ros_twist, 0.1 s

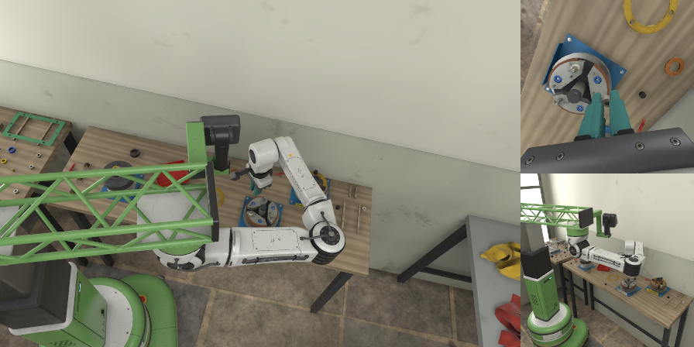R 580 286 127, 0 0 -100, -38 93 0, 13. Base. Camera 373 -378 1313, 16 52 -84, 98 -15 10

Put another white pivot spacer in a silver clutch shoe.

twist: {linear: {x: 0.080, y: -0.032, z: -0.069}, angular: {x: -0.01, y: -0.03, z: 0.12}}
gripper: {position: 0.009}
cmd_vel: {linear: {x: 0.000, y: 0.000}, angular: {z: 0.00}}
